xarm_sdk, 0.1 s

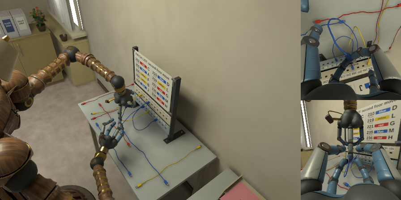R 565 121 1023, 68 67 31, 65 -35 -67, 50, tips 0 -35 178, 35 0 179, 0 34 179, -35 0 179. L 680 238 1040, 22 21 -95, -70 71 0, 9, tips 0 14 162, 116 0 177, 0 -15 162, -116 0 177. Base. Camera 358 -826 2049, 33 68 -65, 91 -42 2
right.set_servo_cartesian([565.1, 121.2, 1022.7, -65.6, -42.2, -62.1])
right.set_gripper_position(216)
right.move_thumb(0.0, -35.1, 178.3)
right.move_index(34.9, 0.3, 178.6)
right.move_middle(-0.2, 34.2, 178.8)
right.move_ring(-34.9, 0.1, 178.9)
left.set_servo_cartesian([680.3, 237.6, 1039.6, -179.8, 17.9, -135.1])
left.set_gripper_position(40)
left.move_thumb(0.0, 13.9, 162.0)
left.move_index(115.7, -0.3, 177.3)
left.move_middle(-0.2, -14.8, 162.0)
left.move_ring(-115.6, 0.2, 176.9)
base.move(0.0, 0.0, 0.0)

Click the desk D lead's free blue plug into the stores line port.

right.set_servo_cartesian([575.0, 132.3, 1027.0, -65.0, -42.3, -62.5])
right.set_gripper_position(161)
right.move_thumb(0.0, -26.1, 178.3)
right.move_index(30.9, 0.3, 178.6)
right.move_middle(-0.2, 29.2, 178.8)
right.move_ring(-30.0, 0.1, 178.9)
left.set_servo_cartesian([672.8, 229.6, 1036.6, -179.9, 17.9, -135.1])
left.set_gripper_position(0)
left.move_thumb(0.0, 5.9, 156.1)
left.move_index(115.6, -0.3, 177.4)
left.move_middle(-0.1, -1.5, 152.1)
base.move(-0.1, 0.0, 0.0)
